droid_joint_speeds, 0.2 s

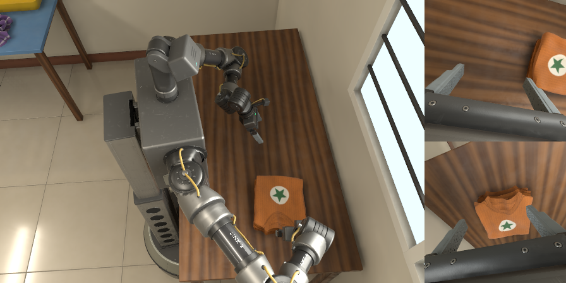R joints 96 70 -116 121 -56 2 61, 400 -367 195, 4 31 -95, -98 21 2, 110. L joints 52 25 -104 138 69 -109 -150, 393 98 187, 42 -16 -89, -22 -97 7, 110. Torso joints 835. Base. Camera 95 -693 1427, 6 53 -85, 98 -18 -4

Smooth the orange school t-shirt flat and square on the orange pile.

[0.02, 0.06, 0.01, 0.01, -0.04, 0.02, -0.04, 0.00, -0.01, 0.00, 0.01, -0.01, 0.02, 0.00, -0.03, 0.00, 0.000, 0.000, 0.000, 0.00]
